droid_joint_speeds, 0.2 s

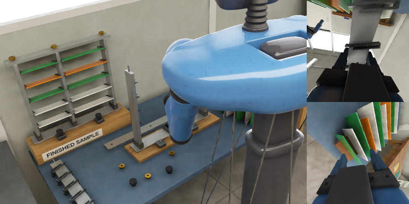R joints 38 -11 131 19 -89 -120, 414 -385 147, 59 -4 -81, 81 -4 59, 73. L joints -15 21 71 89 -60 92, 606 -126 214, 26 -97 0, 97 26 0, 56. Torso joints 560. Base. Camera -754 605 1074, 81 -26 -52, -35 -93 -7

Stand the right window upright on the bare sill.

[0.00, 0.00, 0.00, 0.00, 0.00, 0.00, 0.23, 0.00, 0.00, -0.06, 0.03, 0.00, -0.06, 0.51, 0.000, 0.000, 0.000, 0.00]
